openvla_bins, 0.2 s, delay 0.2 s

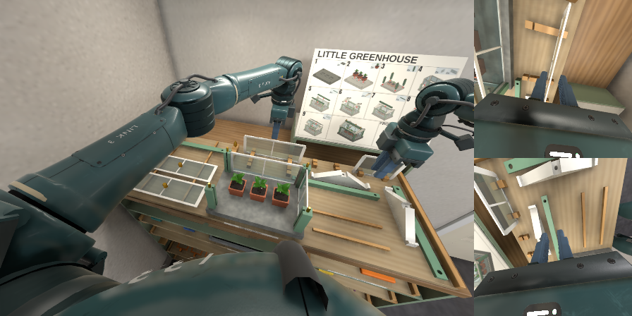R 393 34 460, 0 72 70, -28 67 -69, 18. L 139 -90 598, 1 70 72, 28 -69 67, 24. Base. Camera 491, 0 -72 -70

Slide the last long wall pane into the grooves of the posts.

128 128 128 128 128 128 42 128 139 138 128 128 128 55 128 128 128
